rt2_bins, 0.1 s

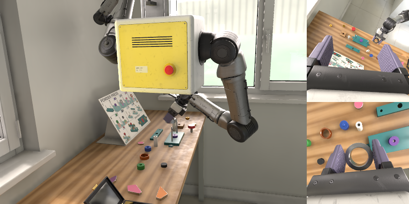R 300 85 175, -2 61 -79, 100 3 0, 55. L 419 361 615, 33 -75 -57, -91 -40 0, 94. Base. Camera -1009 -395 620, 89 39 -25, 39 -92 -4

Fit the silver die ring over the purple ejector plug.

0 146 131 125 129 127 123 125 128 128 128 128 128 128 0 128 128 128
